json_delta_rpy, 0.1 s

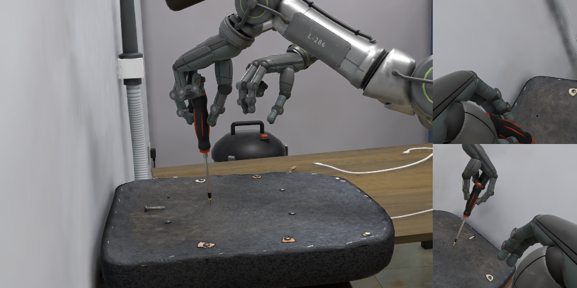R 828 -82 374, 27 41 -87, 70 54 47, 44, tips 18 24 148, 28 86 149, 8 86 149, -12 48 79, -26 47 71. L 910 176 417, 10 0 -100, -93 36 -9, 19, tips 17 -37 147, 28 -72 148, 7 -76 149, -11 -48 71, -25 -48 63. Camera 677 1450 672, 16 -96 -23, -99 -15 -4

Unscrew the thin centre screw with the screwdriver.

{"left": {"position": {"x": -4.4, "y": 0.7, "z": -0.4}, "rotation": {"roll": -0.9, "pitch": 0.4, "yaw": 8.9}, "grip": 0.04, "thumb": {"thumb_x": 0.0, "thumb_y": -1.9, "thumb_z": -1.1}, "index": {"index_x": 0.1, "index_y": 1.4, "index_z": -0.2}, "middle": {"middle_x": -0.9, "middle_y": 1.8, "middle_z": 0.0}, "ring": {"ring_x": 0.0, "ring_y": -0.3, "ring_z": -1.1}}}
